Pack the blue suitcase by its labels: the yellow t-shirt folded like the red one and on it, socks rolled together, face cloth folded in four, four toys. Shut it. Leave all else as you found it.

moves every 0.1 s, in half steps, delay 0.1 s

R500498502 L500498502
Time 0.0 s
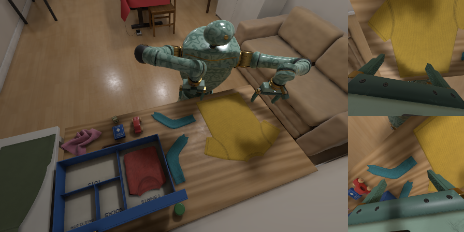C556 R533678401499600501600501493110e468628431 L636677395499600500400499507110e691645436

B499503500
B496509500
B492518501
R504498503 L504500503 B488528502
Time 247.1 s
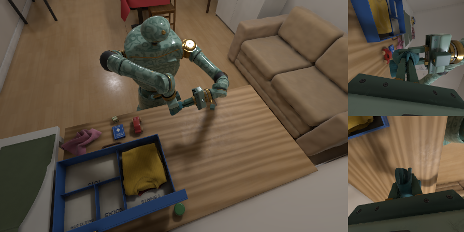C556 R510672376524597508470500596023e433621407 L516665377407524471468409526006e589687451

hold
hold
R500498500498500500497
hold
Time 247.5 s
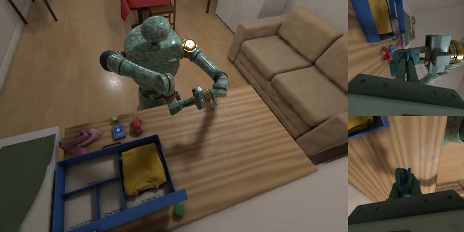C556 R509672376524597508470499596021e433621407 L516665377407524471468409526006e589687451

R500498502
hold
hold
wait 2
L498498502500500500507
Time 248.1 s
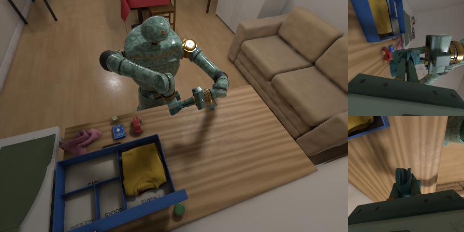C556 R509672376524597507470500595019e433621407 L516665377407524471468409526006e589687451

hold
L500498502502500500510
L500500502502500500503
R500498502500500500497
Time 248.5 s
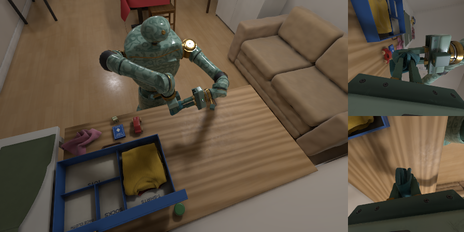C556 R509672376524597507470500596019e433621407 L516665377407524472468409525017e589687451

R500498502500500500496
L498498502498500500504
L502498502
L508496503
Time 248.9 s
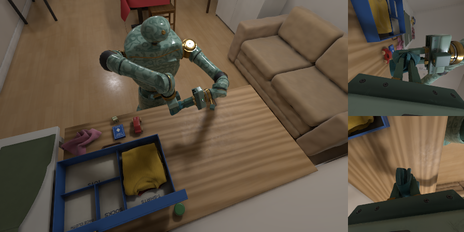C556 R509672376524597507470500596017e433621407 L516665377407524471468409526014e589687451

L515494507
L521492508
L527492509
L529492509
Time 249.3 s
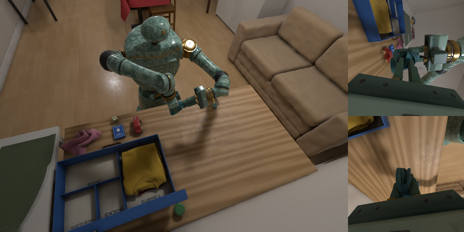C556 R509672376524597507470500596017e433621407 L519664378407524471468409526014e590687453

L529492509
L529492509
L523492508
L517492507
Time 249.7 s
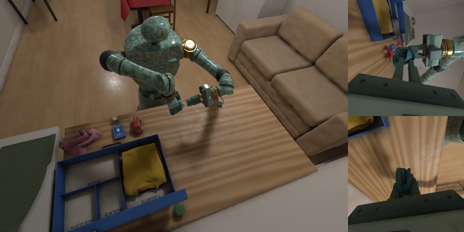C556 R509672376524597507470500596017e433621407 L526662380407524471468409526014e593686455

L509496506
L504498503
hold
hold
hold
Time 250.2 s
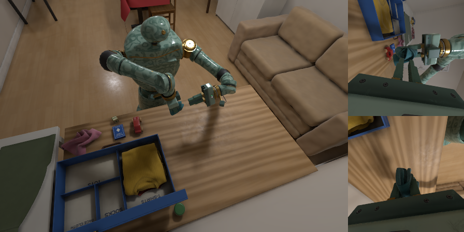C556 R509672376524597507470500596017e433621407 L527662380407524471468409526014e594686456

R487500496498500500500 L505498505503498494503
R474500487496502501500 L513498508505496485505
R459500480492502501500 L522498514507496475500
R452500475490500500500 L527500517508494469504
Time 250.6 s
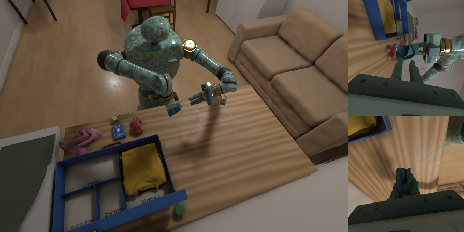C556 R506672374524597505471502596017e431620407 L529662381410531471461411523019e595683457

R448502470490500500500 L531498520508494467500
R448504470489502502500 L531500522508494467503
R450504471489502502500 L530500526508494467500
R450504471489502502500e458506494 L530498528508494467503
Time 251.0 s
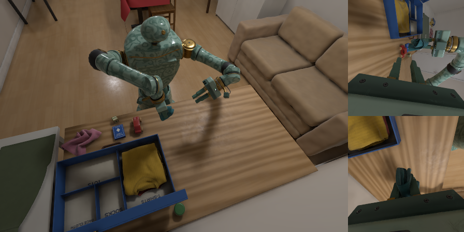C556 R497673368524597499472508596017e422619406 L535662385419551469443419516026e598673459

R451504469489502502500e461510493 L531498530508494467500
R453506467489502502500 L531500530508494467500
R455506467487500502500 L531502530510494467500
R455506467487500504500e466512496 L531500532510494467504
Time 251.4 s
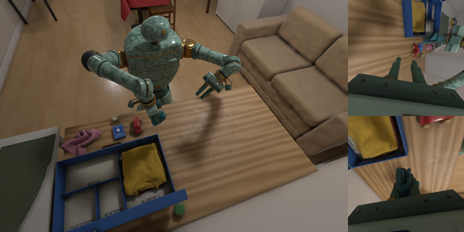C556 R486675360523597490473516595017e413621405 L542662392438572470423437508029e601664463

R455508467487502506500e470514495 L530504538510494465500
R457510466487502506500 L531510540510492465500
R460510464487502506500e478510496 L531516544508492467500
R460510464486502508500e479516494 L530520548510494467505
